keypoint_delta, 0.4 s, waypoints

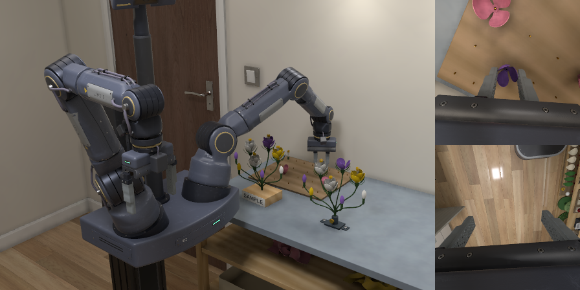R -169 557 1129, 0 100 0, 67 0 74, 110. L 383 918 2091, 0 100 -1, -98 0 21, 32. Base. Camera 973, -1 36 93, 100 4 0

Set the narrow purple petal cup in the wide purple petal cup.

R499500499501501500501501500 L501454448504499500495499502 B500500500
